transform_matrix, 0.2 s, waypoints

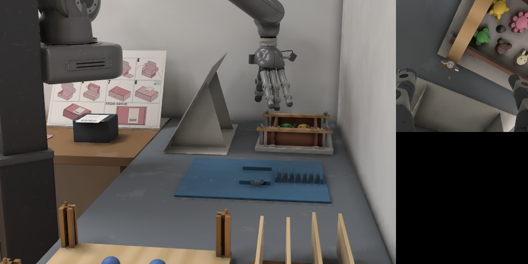R 779 114 122, 0 0 -100, -32 -95 0, 146, tips 0 -84 179, 30 116 164, 0 85 180, -30 112 167. Base. Camera -451 -1319 453, 54 81 -23, 83 -55 -1
matrix: 0.946 -0.325 0.002 0.779 -0.325 -0.946 0.000 0.114 0.002 -0.001 -1.000 0.122; gripper: 0.146; thumb: 0.000 -0.084 0.179; index: 0.030 0.116 0.164; middle: 0.000 0.085 0.180; ring: -0.030 0.112 0.167
base: 0.000 0.000 0.000

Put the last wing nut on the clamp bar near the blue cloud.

matrix: 0.946 -0.325 0.002 0.779 -0.325 -0.946 0.000 0.115 0.001 -0.001 -1.000 0.122; gripper: 0.152; thumb: 0.000 -0.093 0.176; index: 0.030 0.125 0.157; middle: 0.000 0.090 0.178; ring: -0.030 0.124 0.157
